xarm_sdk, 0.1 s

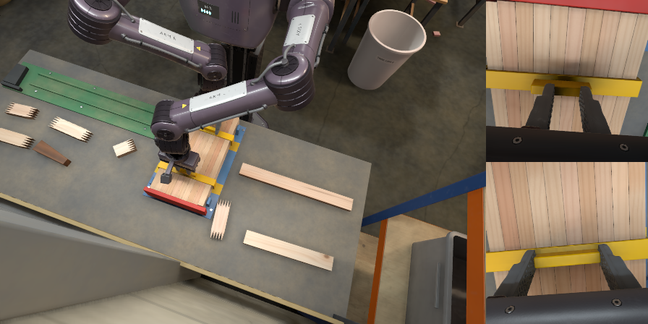R 316 5 88, 25 -2 -97, -1 -100 2, 69. L 497 -2 103, 1 -1 -100, 0 -100 1, 28. Base. Camera 745 233 933, -38 -7 -92, -33 94 6
right.set_servo_cartesian([316.2, 4.9, 87.6, 178.7, -14.7, 0.0])
right.set_gripper_position(534)
left.set_servo_cartesian([496.6, -1.9, 103.1, 179.5, -0.4, -0.1])
left.set_gripper_position(214)
base.move(0.0, 0.0, 0.0)

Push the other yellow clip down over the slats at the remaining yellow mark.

right.set_servo_cartesian([317.5, 15.1, 78.4, 179.9, -14.4, -0.2])
right.set_gripper_position(457)
left.set_servo_cartesian([497.5, 7.2, 86.9, 179.9, 0.0, 0.0])
left.set_gripper_position(231)
base.move(0.0, 0.3, 0.1)
